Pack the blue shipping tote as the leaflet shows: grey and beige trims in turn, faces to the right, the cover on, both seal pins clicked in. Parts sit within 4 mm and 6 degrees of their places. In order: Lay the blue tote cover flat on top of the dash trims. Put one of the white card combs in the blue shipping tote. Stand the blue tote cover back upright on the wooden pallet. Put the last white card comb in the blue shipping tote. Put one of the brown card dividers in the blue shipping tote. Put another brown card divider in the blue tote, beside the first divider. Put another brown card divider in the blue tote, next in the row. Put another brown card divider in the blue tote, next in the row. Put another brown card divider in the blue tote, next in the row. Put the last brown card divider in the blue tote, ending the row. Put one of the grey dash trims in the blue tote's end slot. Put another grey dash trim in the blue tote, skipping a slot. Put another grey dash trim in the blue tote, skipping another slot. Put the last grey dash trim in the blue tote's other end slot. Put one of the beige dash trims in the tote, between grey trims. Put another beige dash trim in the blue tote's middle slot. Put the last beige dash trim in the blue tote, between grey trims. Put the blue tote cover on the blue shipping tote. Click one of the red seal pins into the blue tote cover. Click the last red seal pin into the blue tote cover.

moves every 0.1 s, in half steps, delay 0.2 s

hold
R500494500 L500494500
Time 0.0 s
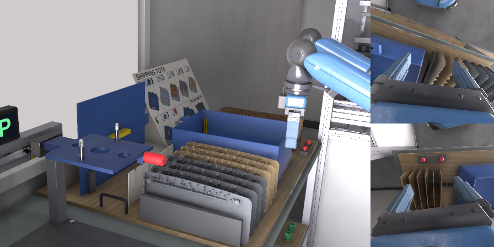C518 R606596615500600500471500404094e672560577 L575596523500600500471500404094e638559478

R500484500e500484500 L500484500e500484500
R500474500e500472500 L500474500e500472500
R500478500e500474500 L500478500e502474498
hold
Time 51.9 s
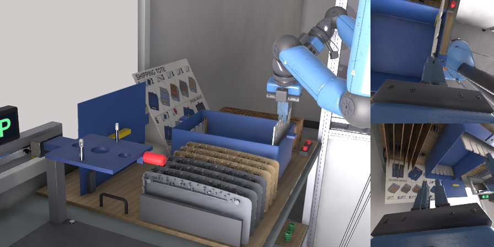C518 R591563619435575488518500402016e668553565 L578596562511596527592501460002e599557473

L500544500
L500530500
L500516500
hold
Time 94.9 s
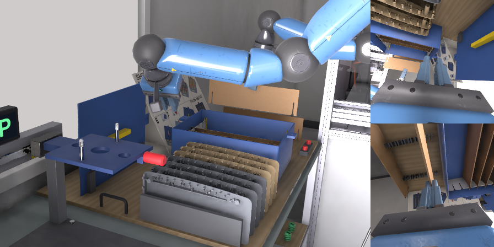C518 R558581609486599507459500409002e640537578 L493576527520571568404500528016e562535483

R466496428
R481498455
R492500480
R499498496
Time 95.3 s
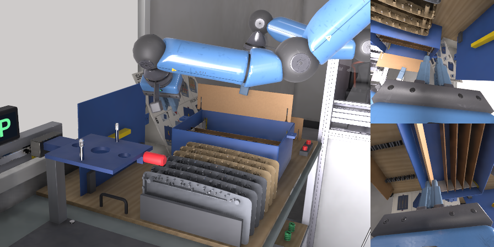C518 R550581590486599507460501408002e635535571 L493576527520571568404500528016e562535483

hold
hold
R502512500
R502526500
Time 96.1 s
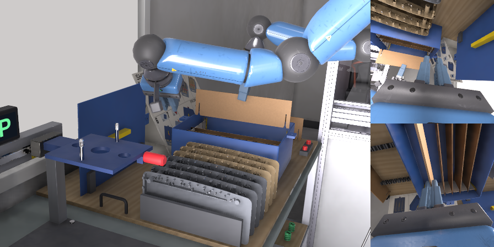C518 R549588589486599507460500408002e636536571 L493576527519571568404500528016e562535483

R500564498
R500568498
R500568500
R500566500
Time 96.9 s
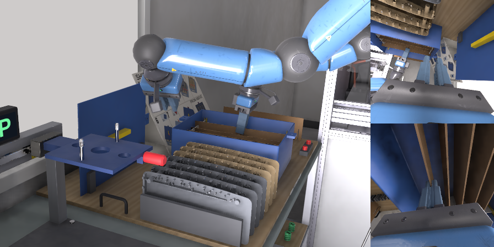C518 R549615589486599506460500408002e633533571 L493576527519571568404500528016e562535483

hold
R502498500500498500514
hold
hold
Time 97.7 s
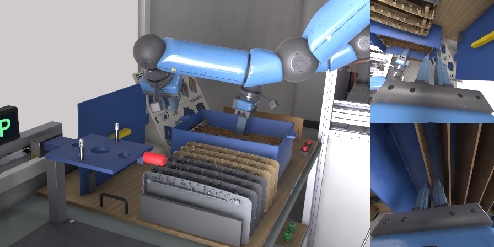C518 R549616589486599506461500408016e632532571 L494576527520571568404500528016e562535483

hold
R500484500
R502462502
R504430509
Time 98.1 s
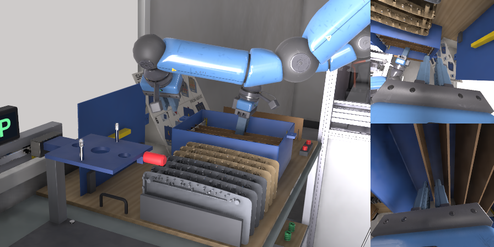C518 R549615589486599506461500408016e633533571 L493576527520571568404500528016e562535483

R509408518
R520406543502502502500
R532422572
R544452597502502502500
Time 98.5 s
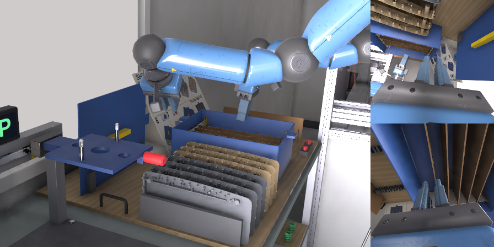C518 R552597594485599507460500408016e639538572 L494576527520571568404500528016e562535483

R551478612502502502500
R555492619502502502500
R555498621501502504500
R553500619501502504500
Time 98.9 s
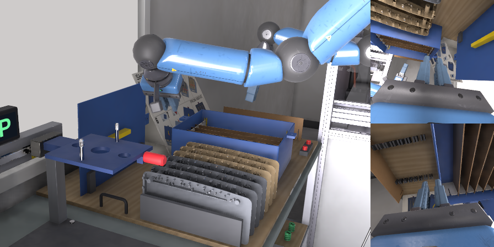C518 R562590617483598508459500409016e645540581 L494576527520571568404500528016e562535483

R554502617502502502500
R551516610504502503500
R547536601
R536564575502502502500
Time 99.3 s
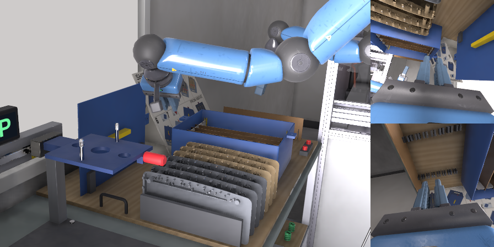C518 R574591643480598509458500409016e650540591 L494576527519571568404500528016e562535483

R521580547
R510568522
R503542505
R500520498
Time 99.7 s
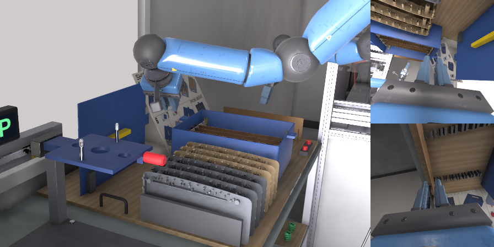C518 R579606655479597509457499410016e651537597 L494576528519571568404500528016e562535483

hold
hold
hold
R500518500
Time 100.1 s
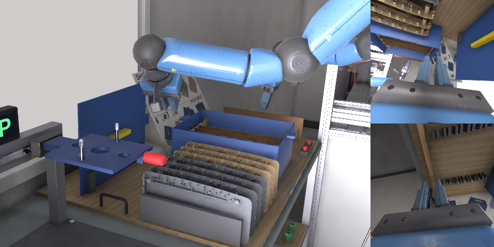C518 R579609655479597510457500410016e651537597 L494576527519571568404500528016e562535483

R500534500
R500536500
R500532500
R502520500
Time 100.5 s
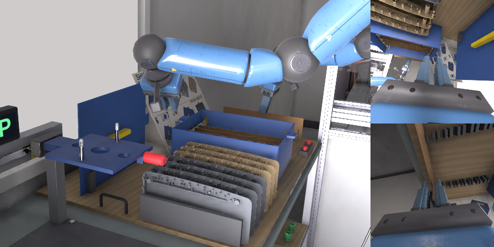C518 R579615655479597510457500410016e650536599 L494576527519571568404500528016e562535483

hold
hold
R500498498500500502484
hold
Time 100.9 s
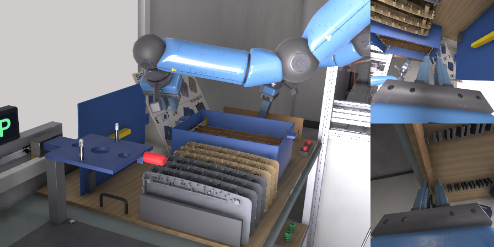C518 R579617655479597510457500410016e649535599 L494576527519571568404500528016e562535483

R500500500
hold
hold
hold
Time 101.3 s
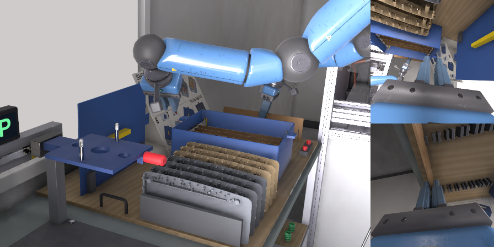C518 R579617655478597510457499410002e649535599 L494576527519571568404500528016e562535483

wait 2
R500484500
R500462500
R501432496
R498406491
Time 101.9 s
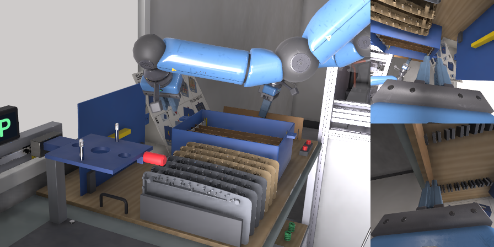C518 R579615655478597510457499410002e650536598 L493576527520571568404500528016e562535483

R489390475500498500500
R481390455
R466412426
R456438403
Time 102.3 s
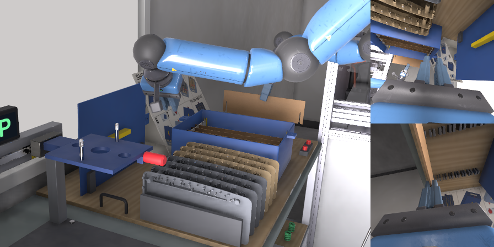C518 R578594652477597510458500409002e652540593 L494576527520571568404500528016e562535483

R449464390498498498500
R446484385
R446494383500498500500
R448496383
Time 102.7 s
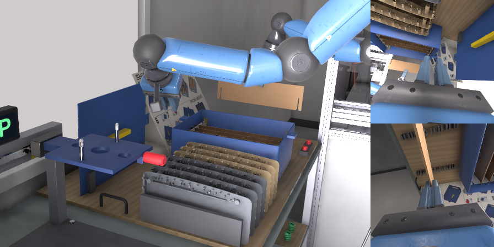C518 R568582630478597510459500409002e648541584 L494576527520571568404500528016e562535483

R451496390500498500500
R455496403498496500500
R467498430
R480498457
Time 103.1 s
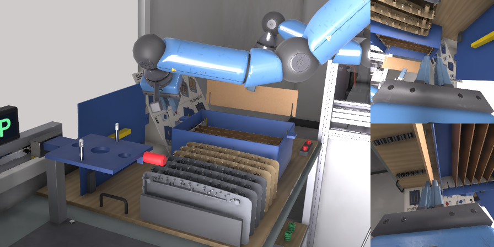C518 R557581605479597510460501408002e643540575 L494576527519571568404500528016e562535483

R492498480
hold
hold
hold
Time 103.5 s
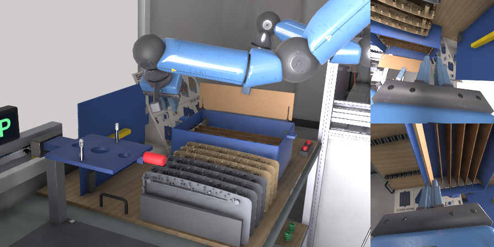C518 R553581597478597509461500408002e642540573 L493576527520571568404500528016e562535483

R502512500502500500500
R502526500
R502540500
R502548500
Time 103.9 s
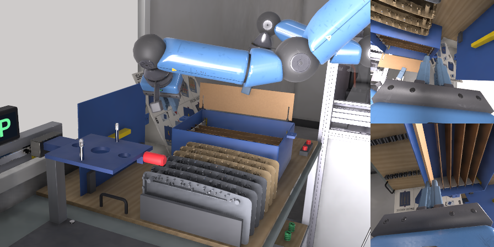C518 R553583597478597510461500408002e642540572 L494576527519571568404500528016e562535483

R502554500
R500560500
R500564500
R500566500
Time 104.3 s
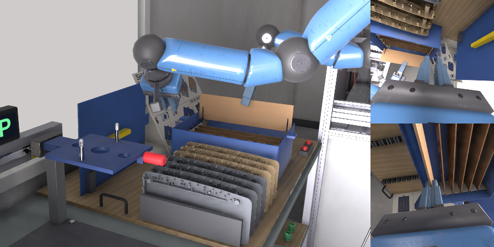C518 R553594597478597510461501408002e643541572 L494576527519571568404500528016e562535483

R500568500
R500566500
R502552500
R502534500
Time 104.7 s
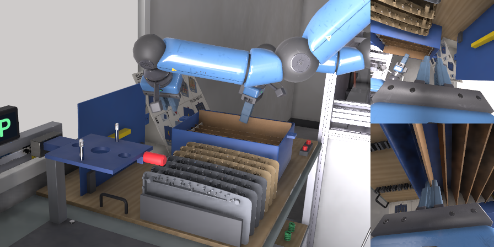C518 R553609597479597510461501408002e642540573 L494576527519571568404500528016e562535483

R502518498
hold
hold
R500498500
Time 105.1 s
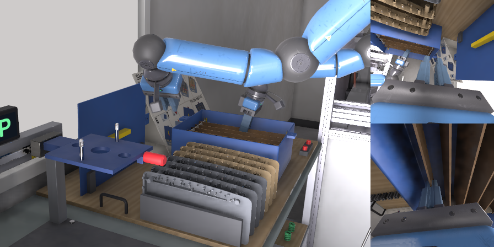C518 R553616597478597510461500408002e641539573 L494576527519571568404500528016e562535483

R500498500500500500514
hold
R500500500
hold
hold
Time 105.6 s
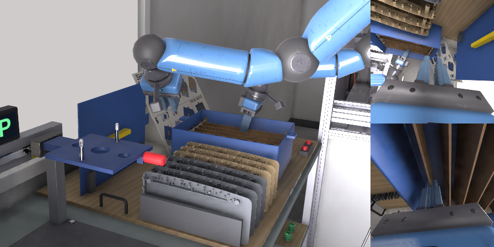C518 R553616597478597510461500408002e641539573 L494576527520571568404500528016e562535483

hold
hold
hold
R500484500 L503502495495490493504
